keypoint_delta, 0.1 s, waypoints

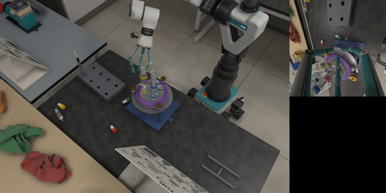R -59 932 802, -25 87 -42, 88 38 27, 30, tips 0 -22 199, 19 11 200, -19 10 200. Base. Camera 1130, -2 82 57, 100 2 0

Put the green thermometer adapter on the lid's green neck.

R475590499488507522493465437t500500500i500500500m500500500 B500500500
